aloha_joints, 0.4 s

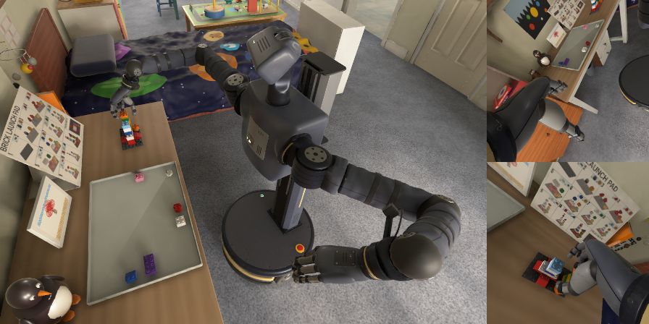R joints 75 92 -73 95 88 -55 11, 492 -540 139, -1 7 -100, 100 -10 -1, 38, tips 15 11 124, 15 85 125, 7 43 74, -10 41 66, -21 39 59. L joints 91 126 -60 115 132 -93 -44, 222 470 284, 0 0 -100, -71 70 0, 96, tips 15 12 123, 21 -106 124, 4 -106 125, -13 -107 122, -28 -104 102. Torso joints 542. Base. Camera 499 571 902, -33 -58 -74, -88 48 2
[1.596, 2.192, -1.046, 2.016, 2.306, -1.618, -0.763, 1.00, 0.015, 0.012, 0.123, 0.021, -0.106, 0.124, 0.004, -0.106, 0.125, -0.013, -0.107, 0.122, -0.028, -0.104, 0.102, 1.302, 1.610, -1.277, 1.666, 1.537, -0.962, 0.190, 0.40, 0.015, 0.011, 0.124, 0.015, 0.085, 0.125, 0.007, 0.043, 0.074, -0.010, 0.041, 0.066, -0.021, 0.039, 0.059, 0.542, 0.000, 0.000, 0.000]

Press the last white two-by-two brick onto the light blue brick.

[1.595, 2.192, -1.047, 2.015, 2.306, -1.618, -0.763, 1.00, 0.015, 0.012, 0.123, 0.021, -0.106, 0.124, 0.004, -0.106, 0.125, -0.013, -0.107, 0.122, -0.028, -0.104, 0.102, 1.269, 1.578, -1.247, 1.974, 1.297, -1.014, 0.596, 0.22, 0.015, 0.026, 0.123, 0.016, 0.067, 0.124, 0.007, 0.044, 0.073, -0.010, 0.041, 0.065, -0.022, 0.039, 0.058, 0.542, 0.000, 0.000, 0.000]
